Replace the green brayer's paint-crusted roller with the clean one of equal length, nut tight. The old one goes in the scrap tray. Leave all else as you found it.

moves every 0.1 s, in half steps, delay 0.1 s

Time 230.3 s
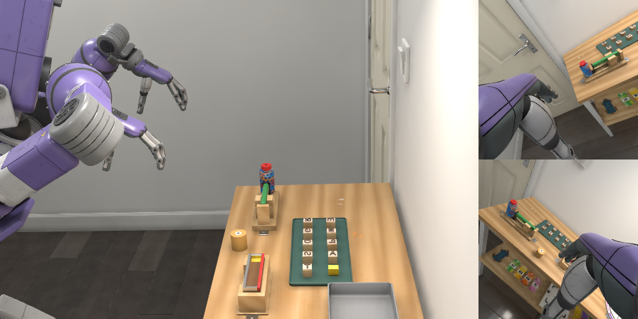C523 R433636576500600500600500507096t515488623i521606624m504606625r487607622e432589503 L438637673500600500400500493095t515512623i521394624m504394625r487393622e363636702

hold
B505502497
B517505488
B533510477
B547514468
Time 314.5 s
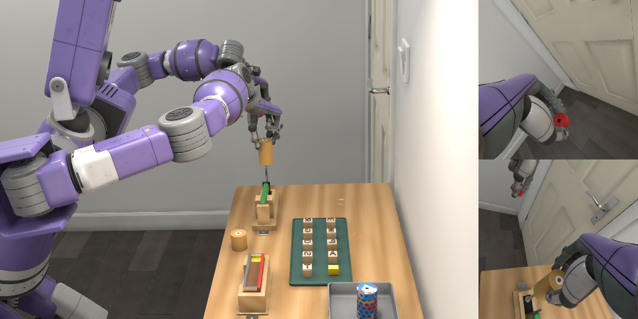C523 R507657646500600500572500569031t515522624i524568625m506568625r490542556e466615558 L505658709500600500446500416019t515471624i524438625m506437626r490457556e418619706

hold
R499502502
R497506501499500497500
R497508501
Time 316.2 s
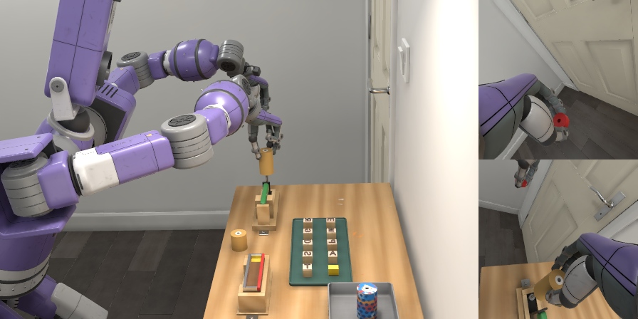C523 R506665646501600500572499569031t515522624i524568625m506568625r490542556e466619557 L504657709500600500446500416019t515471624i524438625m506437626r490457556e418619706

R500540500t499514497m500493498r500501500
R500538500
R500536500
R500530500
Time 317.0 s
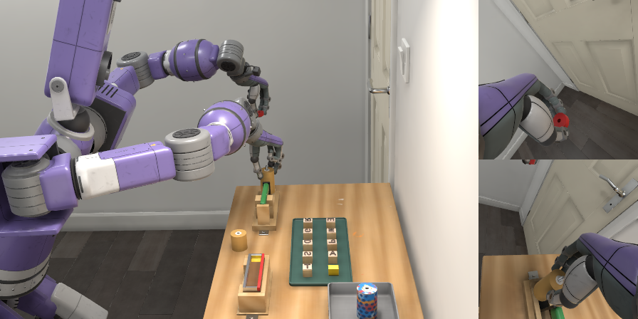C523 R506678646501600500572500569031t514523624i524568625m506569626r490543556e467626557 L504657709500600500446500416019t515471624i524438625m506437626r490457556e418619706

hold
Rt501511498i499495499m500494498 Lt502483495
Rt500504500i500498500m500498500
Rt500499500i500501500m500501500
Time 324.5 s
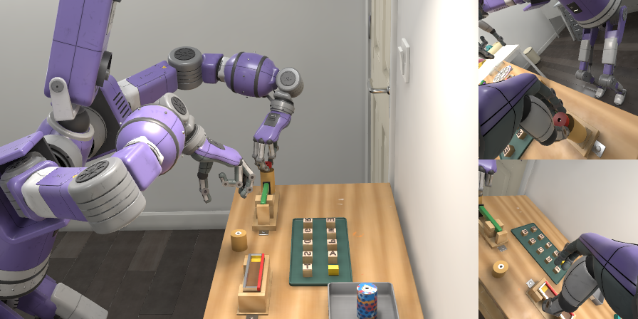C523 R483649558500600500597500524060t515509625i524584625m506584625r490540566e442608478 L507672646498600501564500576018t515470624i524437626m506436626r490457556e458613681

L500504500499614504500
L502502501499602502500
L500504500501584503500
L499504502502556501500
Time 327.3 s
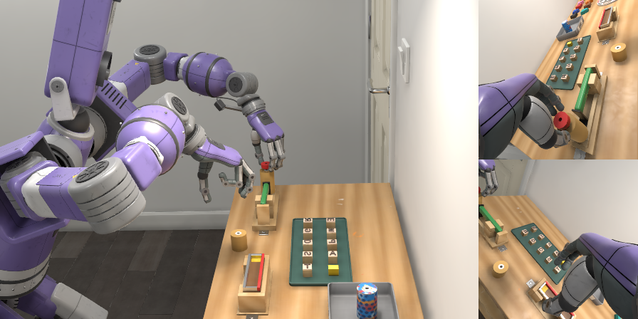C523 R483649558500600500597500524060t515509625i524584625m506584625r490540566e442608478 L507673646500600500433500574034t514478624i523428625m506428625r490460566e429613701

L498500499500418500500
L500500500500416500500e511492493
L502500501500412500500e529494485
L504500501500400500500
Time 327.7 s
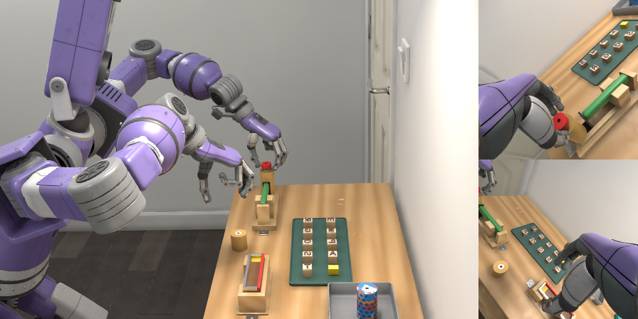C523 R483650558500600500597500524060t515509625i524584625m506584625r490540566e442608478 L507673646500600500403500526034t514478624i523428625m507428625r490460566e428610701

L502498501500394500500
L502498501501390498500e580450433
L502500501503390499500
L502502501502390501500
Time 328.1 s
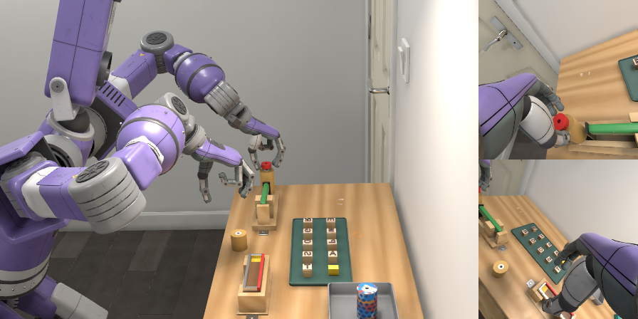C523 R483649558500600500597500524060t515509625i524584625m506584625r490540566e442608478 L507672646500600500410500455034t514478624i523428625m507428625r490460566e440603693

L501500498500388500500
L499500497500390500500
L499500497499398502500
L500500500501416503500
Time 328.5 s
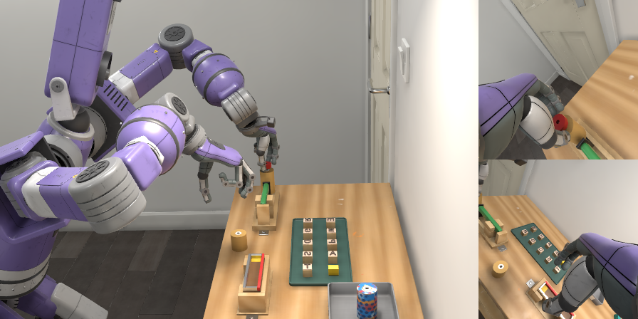C523 R483650558500600500597500524060t515509625i524584625m506584625r490540566e442608478 L507672646501600500466500406034t514478624i523428625m507428625r490460566e455597677

L500500500502444501500
L500500500500474500500
hold
hold
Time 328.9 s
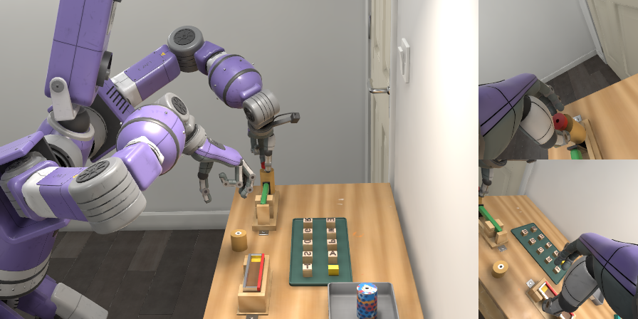C523 R483650558500600500597500524060t515509625i524584625m506584625r490540566e442608478 L507672646500600500509500400034t514478624i523428625m507428625r490460566e461597670

hold
Lt501495500i500504500m500505500
hold
Li500504500
Lt500496500i500504500m500505500
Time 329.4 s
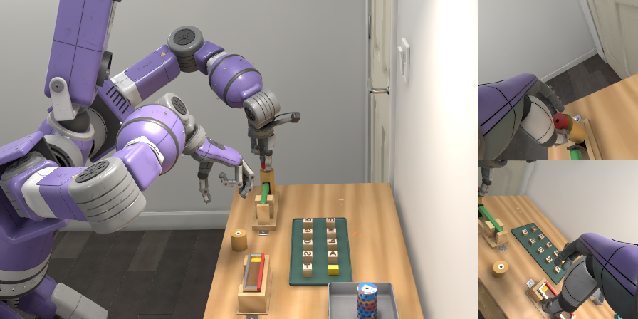C523 R483650558500600500597500524060t515509625i524584625m506584625r490540566e442608478 L507672646500600500509500400027t515474624i524431625m506432625r490460566e461598670

Lt500496500i500504500m500505500
Lt500501500i500504500m499500500
Li500504501m500499500
Li500504500
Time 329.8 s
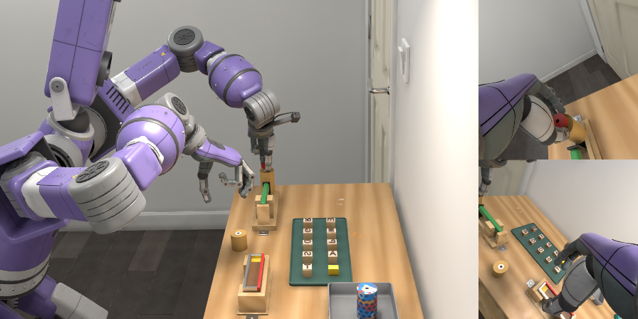C523 R483649558500600500597500524060t515509625i524584625m506584625r490540566e442608478 L507672646500600500509500400022t515473625i524435625m506434626r490460566e460597670

Li500505500
Lt500495499i500502499m500503499
Lt501491498i499503498m500505498r500500497
hold
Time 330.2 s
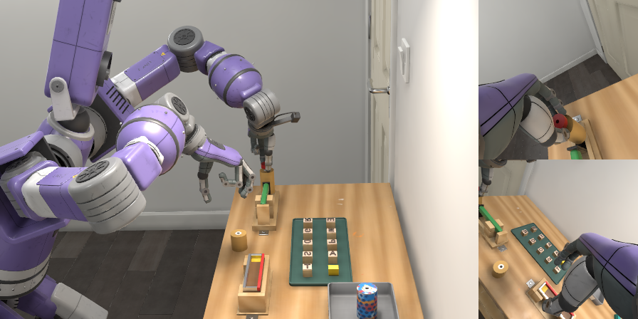C523 R483650558500600500597500524060t515509625i524584625m506584625r490540566e442608478 L507672646500600500509500400022t515473624i524438626m506434625r490460566e460597670

L500500500500508500500t501491498i499504499m500504499r500500497e497504508
L500500500500526500500t501490498i499505499m499505499r500500497e492506516
L500500500500554500500t501488497i499506498m499506498r500500497
L499500502500584500500
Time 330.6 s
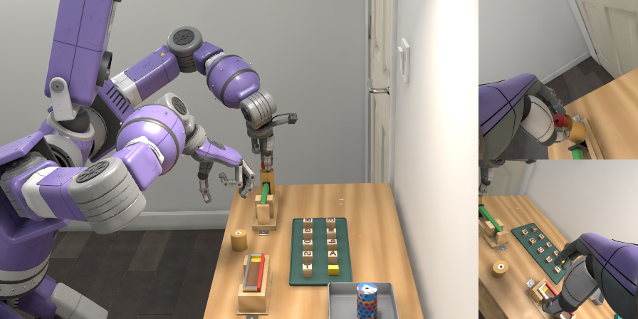C523 R483650558500600500597500524060t515509625i524584625m506584625r490540566e442608478 L507673646500600500496500400019t516471624i523439625m506435625r490460562e460598671

L499500502500604500500t499489497r500500497
L499500502500612500500t499487497i500506499m500506498
L499500502500616500500t498486496i499507498m500507498r500499497
L500500500498614499500t498484495m500507497
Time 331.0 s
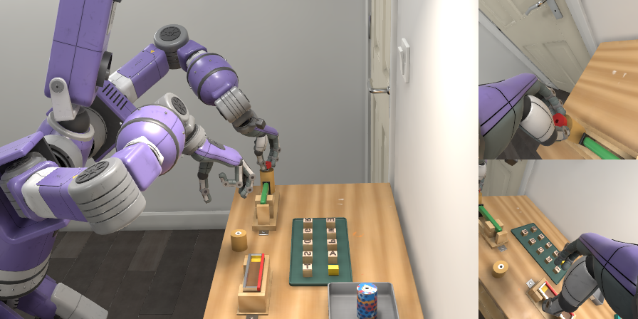C523 R483649558500600500597500524060t515509625i524584625m506584625r490540566e442608478 L507673646500600500431500428018t517471624i524439625m506436625r490460558e450598683

L500500500498616499500
L499500502498612499500r500499499
L501500503500606500500
L501502503498598499500
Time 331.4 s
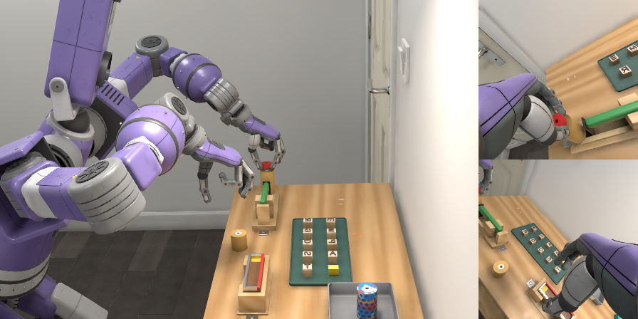C523 R483649558500600500597500524060t515509625i524584625m506584625r490540566e442608478 L507673646499600500400499499017t516470624i523439625m506435625r490459557e433607698

L503500503498590499500m500508497r500498499
L503502503498586499500
L503502503498582499500
L503500503498584499500t497485496e521518495
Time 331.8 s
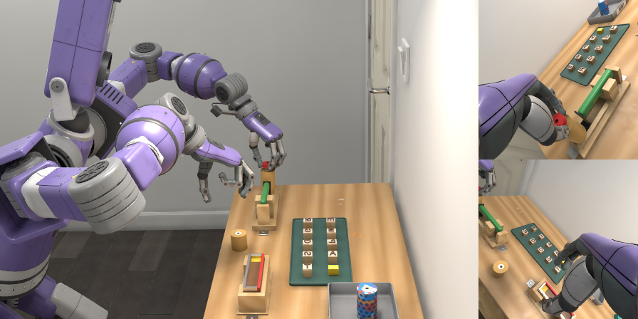C523 R483649558500600500597500524060t515509625i524584625m506584625r490540566e442608478 L507673646500600501418499558017t516470624i523439625m506435625r490457556e428612702

L503500503500592500500e538528488
L504502501499602502500
L502502501497608501500
L503500499497612501500e583500447
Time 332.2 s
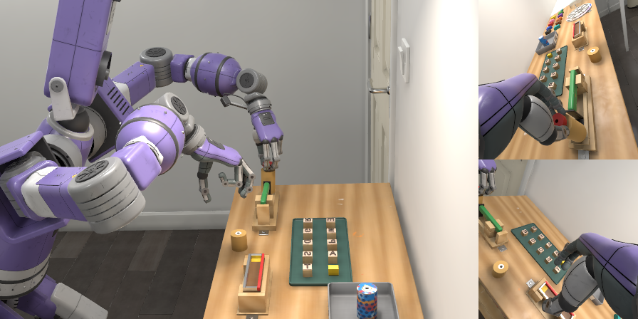C523 R483649558500600500597500524060t515509625i524584625m506584625r490540566e442608478 L507673646500600501471499596017t516470624i523439625m506435625r490456556e435615699

L503502499497616501500
L503502497499618502500
L503500497500618500500
L504502495500618500500t496484495
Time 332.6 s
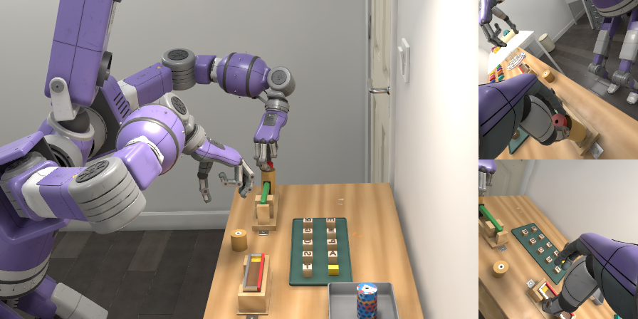C523 R483649558500600500597500524060t515509625i524584625m506584625r490540566e442608478 L507673647500600500549500587018t516471624i523440625m506436625r490456556e451615688

L502502494499614502500
L502500494501614503500
L503500492502602501500
L501500492502578501500
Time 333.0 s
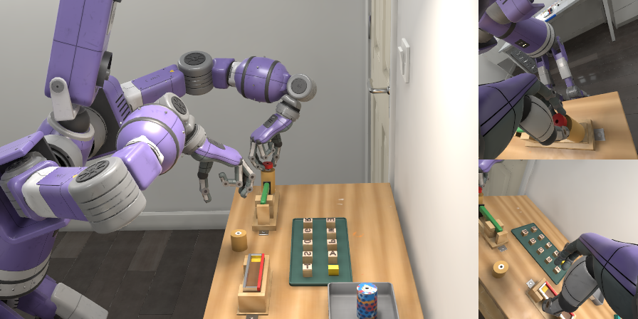C523 R483649558500600500597500524060t515509625i524584625m506584625r490540566e442608478 L507673647500600500597500525018t515471624i523440625m506436625r490456556e464615673

L500500494499548502500
L500500494499522502500
hold
hold
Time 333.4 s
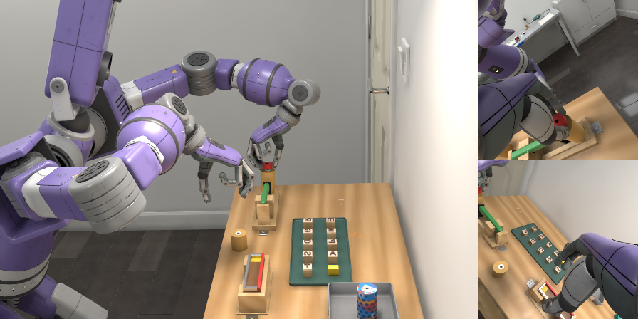C523 R483649558500600500597500524060t515509625i524584625m506584625r490540566e442608478 L507673647500600500600500496018t515471624i523440625m506436625r490456556e467614668

Lt497489497i500504499m500505499
Lt499497500i500501500m500501500
L500500494500498500500t500501500i500499500m500499500
L498500493500496500500t500502500i499499500m500499500
L498498493500486500500i499498500m500498500
L500498494500472500500t499502500i500498500m500497500
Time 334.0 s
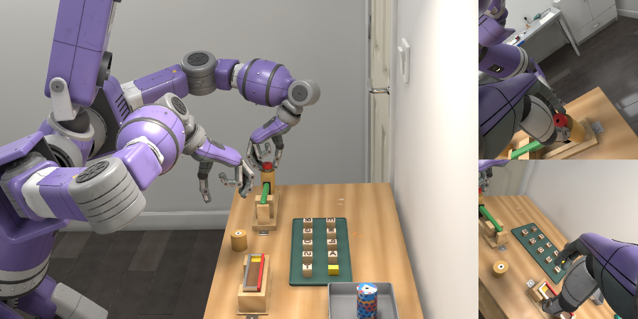C523 R483650558500600500597500524060t515509625i524584625m506584625r490540566e442608478 L507673646500600500600500498022t516473625i524437625m506434625r490456556e467614668

L501498498500438500500t499505500i500493500m500495500r500501502
L500498500500406500500i500492500r500501505
L499500502500392500500t500503500i500493500r500501505
L500500500498388499500i500497500r500501505
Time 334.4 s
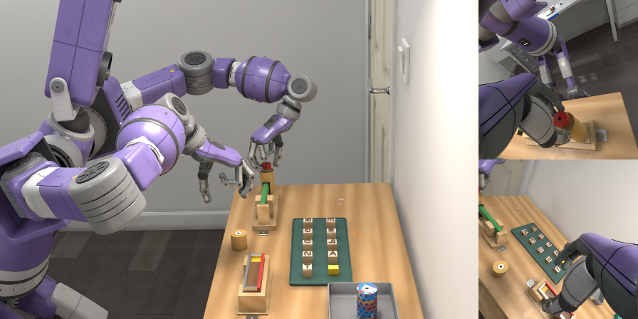C523 R483650558500600500597500524060t515509625i524584625m506584625r490540566e442608478 L507672646500600501589500545033t515478625i523430625m506430625r490457559e464615673

L498500499498386499500r500501505
L499498502500386500500i500501500r500501504
L499498502500386500500r500501504
L500500500498386499500r500501502
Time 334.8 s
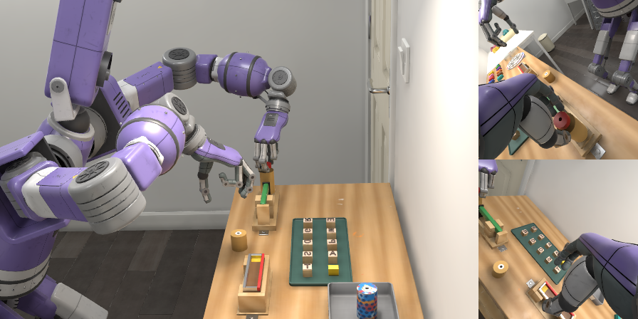C523 R483650558500600500597500524060t515509625i524584625m506584625r490540566e442608478 L507672646500600501530499595034t515478625i524428625m506429625r490459564e452615687

L498500499498386499500
L498500499498388499500
L498500499499396497500
L498500499501406498500
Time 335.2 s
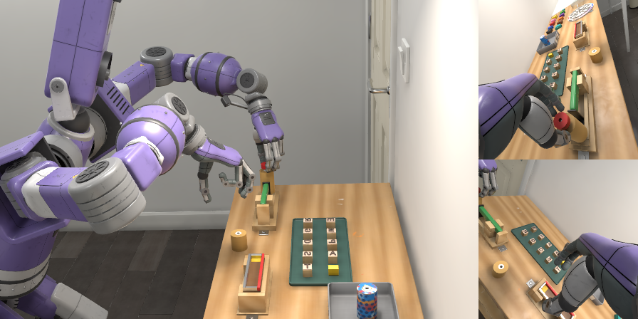C523 R483650558500600500597500524060t515509625i524584625m506584625r490540566e442608478 L507672646499600501454499589034t515478625i524429625m506429625r490460566e435615699

L498500499500412500500
L500500500498414499500
L500500500498416499500
L502500501500414500500
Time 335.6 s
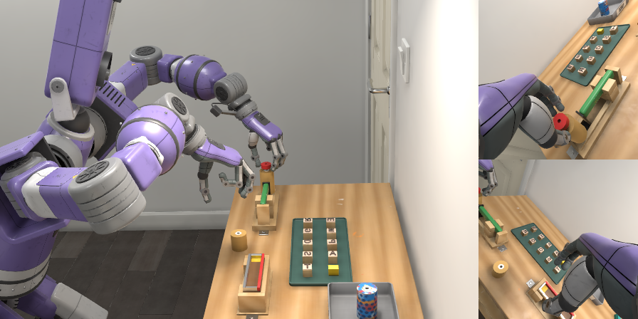C523 R483650558500600500597500524060t515509625i524584625m506584625r490540566e442608478 L507672646500600500411500545034t515478625i524429625m506429625r490460566e427615702

L503498499500410500500
L503498499501402498500e550466469
L502500501500396500500
L502502501500388500500
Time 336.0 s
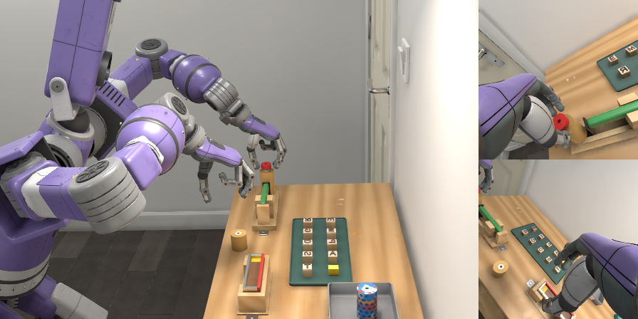C523 R483649558500600500597500524060t515509625i524584625m506584625r490540566e442608478 L507672646500600500402500482034t515478625i524429625m506429625r490460566e432609699

L502500501500386500500
L501500498502384501500
L501500498502386501500
L501500498502396501500
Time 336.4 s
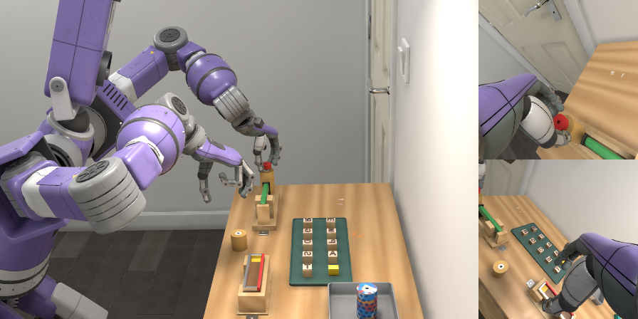C523 R483650558500600500597500524060t515509625i524584625m506584625r490540566e442608478 L507672646500600500444500417034t515478625i524429625m506429625r490460566e449600685

L499500497500414500500e545504446
L498500499500438500500
L500500500499470502500
L500500500
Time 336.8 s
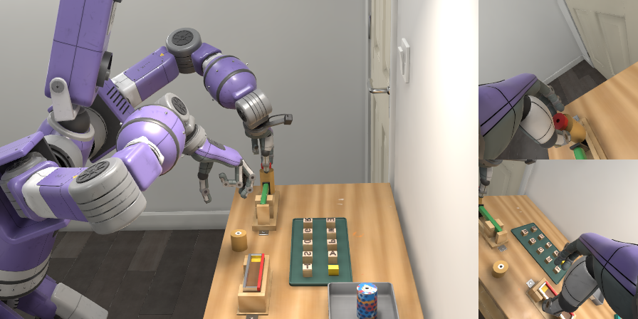C523 R483650558500600500597500524060t515509625i524584625m506584625r490540566e442608478 L507672646501600500495500400034t515478625i524429625m506429625r490460566e459599673

hold
hold
Lt500494500i500504500m501504500
hold
Lt500494500i500505500m500505500
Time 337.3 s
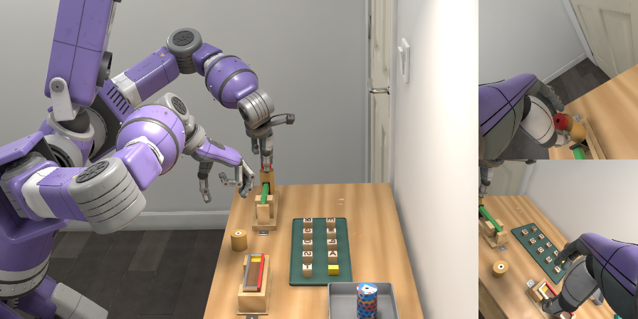C523 R483649558500600500597500524060t515509625i524584625m506584625r490540566e442608478 L507672646500600500496500400032t515477625i524430625m506430625r490460566e459599673

Lt500494500i500505500m500505500
Lt500495500i500505500m500505500
Lt500500499i500505500m500499500
Li500505500m500499499
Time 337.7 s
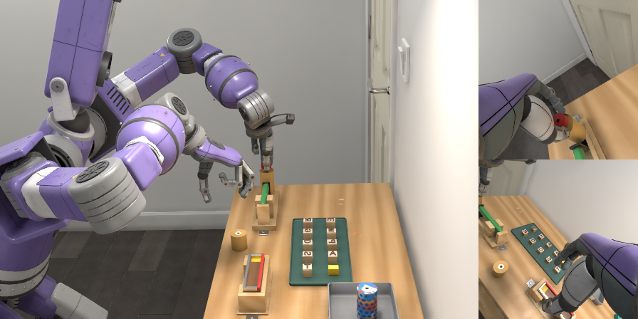C523 R483650558500600500597500524060t515509625i524584625m506584625r490540566e442608478 L507672646500600500496500400021t515471625i524436625m506434626r490460566e459599673

Lt500492498i500502499m500504498
Lt501485497i499504498m500507498r500500497
Lt501486497
L500500500500508500500t501486496i499505498m499507498r500500497
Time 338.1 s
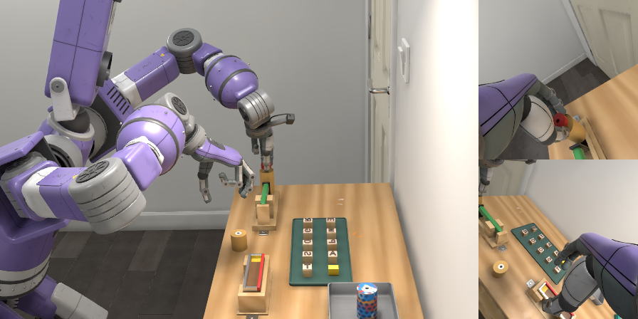C523 R483650558500600500597500524060t515509625i524584625m506584625r490540566e442608478 L507672646500600500496500400019t515471624i524437625m507434625r490460565e459599673

L500500500500524500500r500500497
L500500500500550500500r500500497
L499500502500582500500
L499500502500604500500r500500497
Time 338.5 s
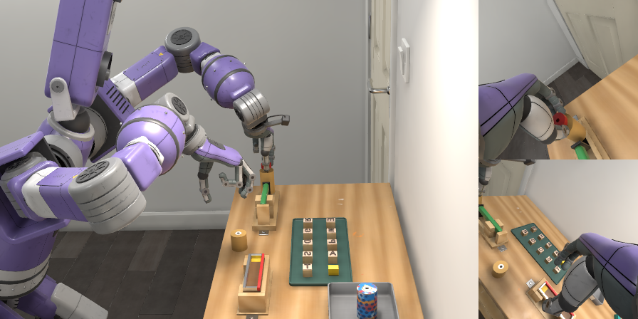C523 R483650558500600500597500524060t515509625i524584625m506584625r490540566e442608478 L507672645500600500479500402018t516469624i524437625m506435625r490459561e457599675

L499500502500614500500t499486496i499506498m500508497
L500500500498616499500t499484495i499507498r500499497e419542588
L500502500498616499500t499482495i499508498m500509497
L501500503498612499500
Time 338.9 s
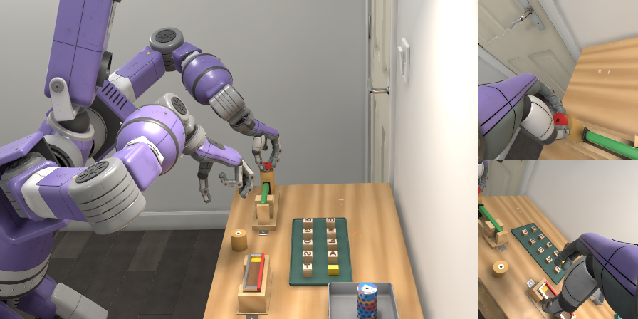C523 R483649558500600500597500524060t515509625i524584625m506584625r490540566e442608478 L507672645499600500417499444018t516469624i524437625m506435625r490459558e443602690

L501500503499604497500r499499499
L501502503498598499500
L501502503500594500500
L502502501500588500500
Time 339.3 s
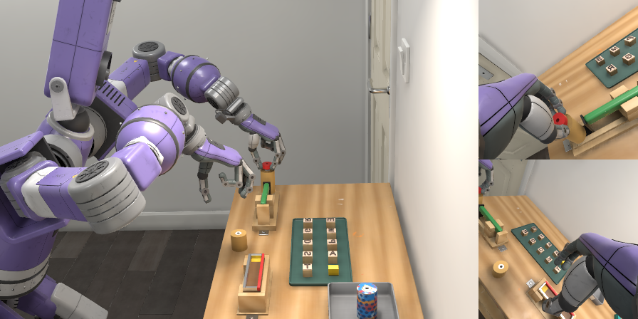C523 R483649558500600500597500524060t515509625i524584625m506584625r490540566e442608478 L507672645499600501401499516017t516469625i524437625m506435625r490458556e429612701

L502502501498586499500
L502502501497586501500
L504502501497584501500e532512488
L503502499497590501500
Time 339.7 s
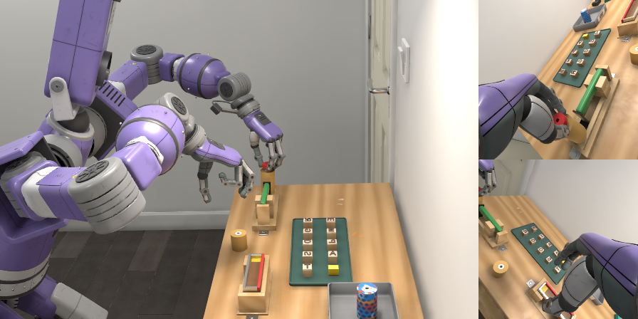C523 R483649558500600500597500524060t515509625i524584625m506584625r490540566e442608478 L507672646500600501429499570017t516469625i524438625m506435625r489458556e429614702

L502502501497600501500e562510469
L503502499499608502500
L501502496499614502500t498483494m500510496r500499499
L501502496499614502500
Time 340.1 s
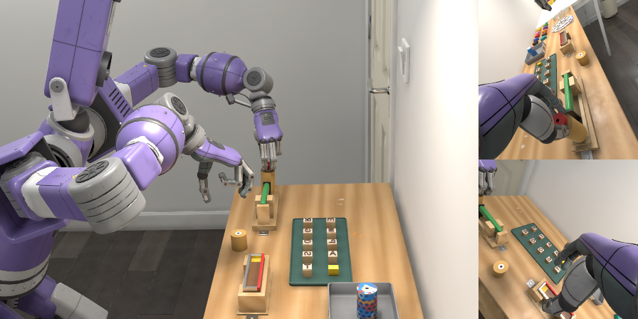C523 R483649558500600500597500524060t515509625i524584625m506584625r490540566e442608478 L507672646500600501490499599017t516469625i524438625m506435625r489458556e440615696

L501502496499616502500
L501502496499616502500
L501502496499616502500
L500502494501616503500
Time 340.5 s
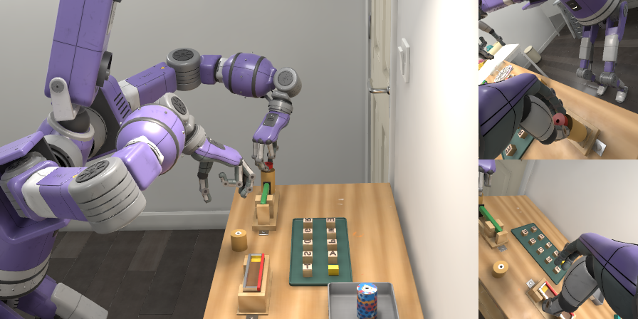C523 R483649558500600500597500524060t515509625i524584625m506584625r490540566e442608478 L507672646501600500565499576018t516470625i524438625m506436625r489457555e457614682

L500500494502618501500
L499500496502608501500
L499500496501588503500
L499500496501558503500
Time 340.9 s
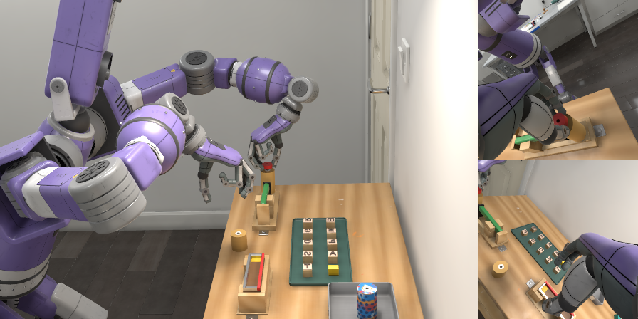C523 R483650558500600500597500524060t515509625i524584625m506584625r490540566e442608478 L507673646501600500600499508018t516470625i524438625m506436625r489457555e466613670

hold
L499500496500508500500
hold
hold
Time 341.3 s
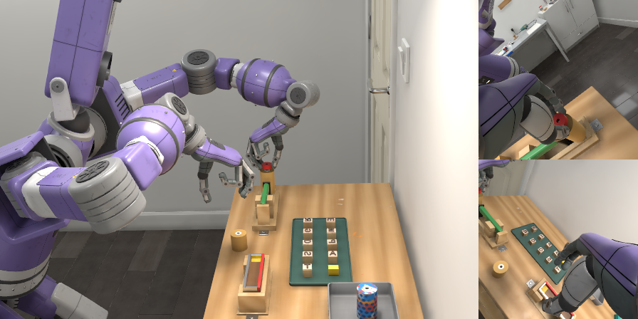C523 R483649558500600500597500524060t515509625i524584625m506584625r490540566e442608478 L507673646500600500598500482018t516470624i524438625m506436625r489457555e467613667

Lt498490497i499503499m500505498
Lt500499500i500501500m500501500
Lt500501500i500499500m500499500
L498500495502496501500t500502500i500499500m500499500
L498500495502486501500t499502500i500498500m500498500
L498500495500470500500t499502500i500498500m500497500
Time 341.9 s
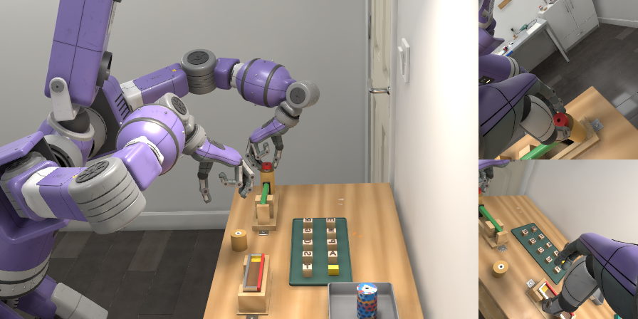C523 R483650558500600500597500524060t515509625i524584625m506584625r490540566e442608478 L507672646500600500599500483022t517472625i524436625m506434625r489457555e467613667

L499500497500436500500t499506500i500493500m500494500r500501503
L500500500500404500500i499493500m500496500r500501505
L499500502500386500500t499504500
L499500502500382500500i499499500r500501505
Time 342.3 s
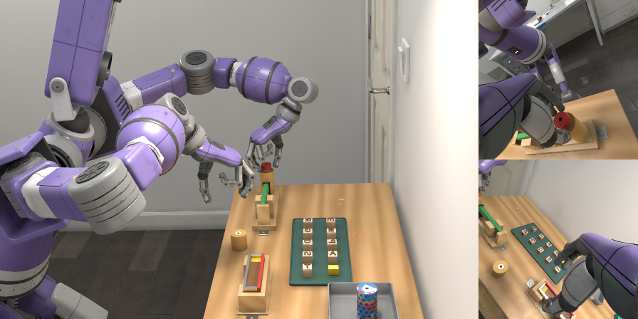C523 R483650558500600500597500524060t515509625i524584625m506584625r490540566e442608478 L507673645500600501594500533033t516478625i524429625m506429625r489458559e465614671

L500500500498384499500r501501505
L500500500498382499500i500501500
L498498499498384499500t500499500r500501503
L498498499498382499500r500501502
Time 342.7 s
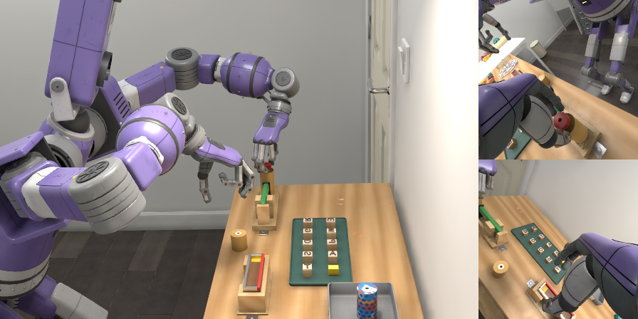C523 R483650558500600500597500524060t515509625i524584625m506584625r490540566e442608478 L507673645500600501539499592034t515478625i523429625m506429625r490459564e454614685

L497500501498384499500
L499500502500386500500
L500500500500396500500
L499498497499408497500
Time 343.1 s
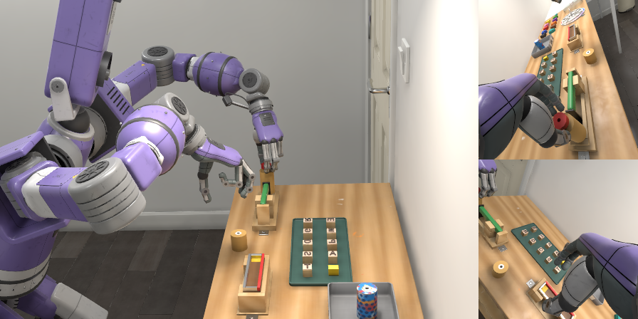C523 R483649558500600500597500524060t515509625i524584625m506584625r490540566e442608478 L507673646499600501460499592033t515478625i524429625m506429625r490460566e436615698

L499500497499414497500
L499500497500414500500
L501500498500416500500
L500500500500412500500
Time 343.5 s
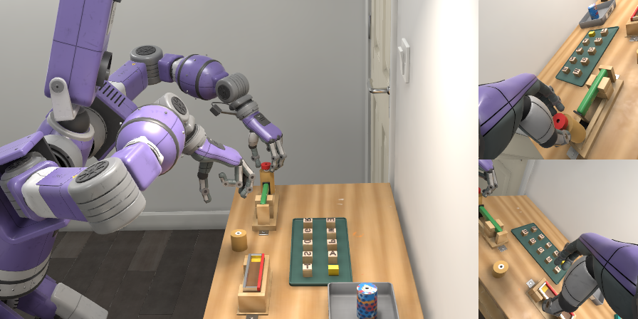C523 R483649558500600500597500524060t515509625i524584625m506584625r490540566e442608478 L506673645499600501415499552033t515477625i524429625m506429625r490460566e428614702

L502498501501410498500e521486489
L502498501501404498500
L502500501500396500500e561466461
L502500501500388500500
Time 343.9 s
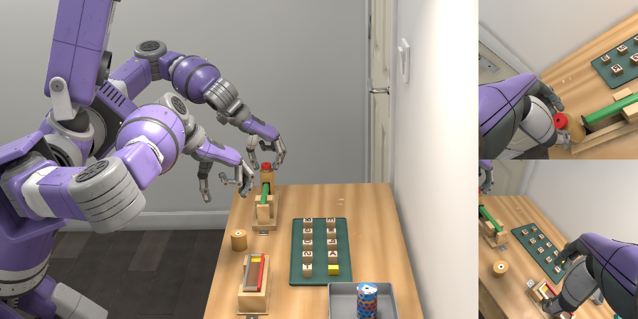C523 R483649558500600500597500524060t515509625i524584625m506584625r490540566e442608478 L506673645500600500400500491033t515477625i524429625m506429625r490460566e431611700

L503500499501382498500
L503498499501380498500
L500500500500382500500
L500500500501384503500
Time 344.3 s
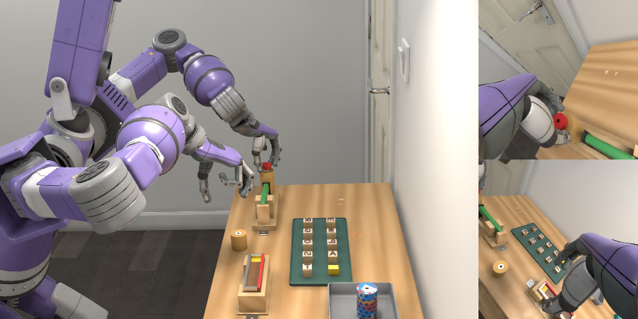C523 R483649558500600500597500524060t515509625i524584625m506584625r490540566e442608478 L507672645501600500438500421033t515477625i524429625m506429625r490460566e447601687

L498502499501404503500e553498436
L499500497502430501500
L500500500500462500500
L501498498500486500500
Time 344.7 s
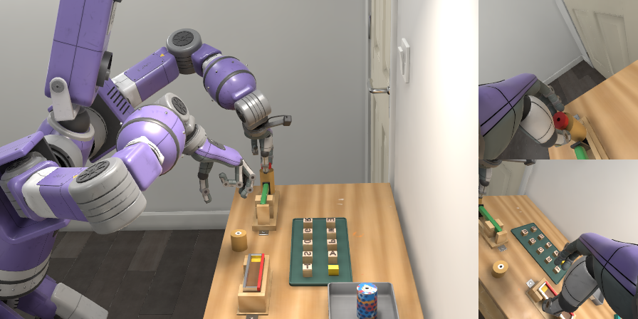C523 R483650558500600500597500524060t515509625i524584625m506584625r490540566e442608478 L507673645500600501495501400033t515477625i524429625m506429625r490460566e459600674

L500500500
hold
Lt500496500i500503500m500503500
Lt500494500i500505500m500505500
Lt500494500i500505500m500505500
